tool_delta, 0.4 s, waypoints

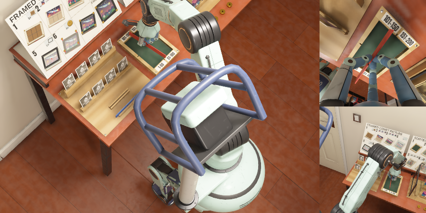R 101 1602 864, -4 100 -6, 55 7 83, 0, tips 0 -10 146, 5 4 146, -6 4 146. Base. Camera 1675, 9 94 34, 99 -10 0

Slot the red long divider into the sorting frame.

R504522525500501515506t500515492i483489487m517489487 B500500500
